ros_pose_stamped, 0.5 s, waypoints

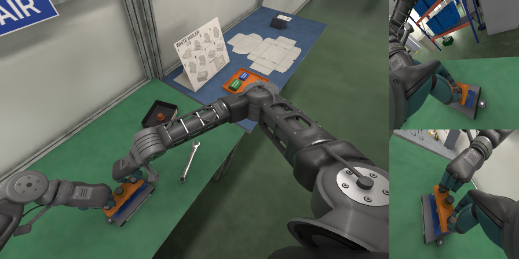R 485 -54 117, 1 -1 -100, 63 77 0, 11, tips 15 29 125, 16 64 125, 7 45 63, -10 43 56. L 485 53 117, 1 0 -100, 71 71 1, 11, tips 17 -28 125, 16 -64 126, 7 -45 63, -10 -42 56. Base. Camera 204 -55 701, 35 -43 -83, -78 -63 0
right_pose: {position: {x: 0.4850, y: -0.0543, z: 0.1168}, orientation: {x: 0.337, y: 0.942, z: -0.004, w: 0.006}}
right_gripper: {position: 0.0108}
right_thumb: {thumb_x: 0.0152, thumb_y: 0.0287, thumb_z: 0.1250}
right_index: {index_x: 0.0160, index_y: 0.0641, index_z: 0.1251}
right_middle: {middle_x: 0.0066, middle_y: 0.0449, middle_z: 0.0626}
right_ring: {ring_x: -0.0098, ring_y: 0.0434, ring_z: 0.0555}
left_pose: {position: {x: 0.4848, y: 0.0529, z: 0.1173}, orientation: {x: 0.384, y: 0.923, z: 0.002, w: 0.003}}
left_gripper: {position: 0.0112}
left_thumb: {thumb_x: 0.0170, thumb_y: -0.0285, thumb_z: 0.1246}
left_index: {index_x: 0.0162, index_y: -0.0642, index_z: 0.1256}
left_middle: {middle_x: 0.0068, middle_y: -0.0451, middle_z: 0.0630}
left_ring: {ring_x: -0.0098, ring_y: -0.0418, ring_z: 0.0560}
base: {forward: 0.0000, left: 0.0000, turn_left: 0.000}

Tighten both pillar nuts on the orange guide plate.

right_pose: {position: {x: 0.4850, y: -0.0543, z: 0.1168}, orientation: {x: -0.056, y: 0.998, z: 0.000, w: 0.005}}
right_gripper: {position: 0.0110}
right_thumb: {thumb_x: 0.0150, thumb_y: 0.0289, thumb_z: 0.1250}
right_index: {index_x: 0.0159, index_y: 0.0638, index_z: 0.1251}
right_middle: {middle_x: 0.0066, middle_y: 0.0439, middle_z: 0.0656}
right_ring: {ring_x: -0.0098, ring_y: 0.0424, ring_z: 0.0575}
left_pose: {position: {x: 0.4841, y: 0.0528, z: 0.1178}, orientation: {x: -0.008, y: 1.000, z: -0.002, w: 0.003}}
left_gripper: {position: 0.0110}
left_thumb: {thumb_x: 0.0160, thumb_y: -0.0285, thumb_z: 0.1246}
left_index: {index_x: 0.0152, index_y: -0.0642, index_z: 0.1256}
left_middle: {middle_x: 0.0069, middle_y: -0.0435, middle_z: 0.0692}
left_ring: {ring_x: -0.0098, ring_y: -0.0406, ring_z: 0.0621}
base: {forward: 0.0000, left: 0.0005, turn_left: 0.000}
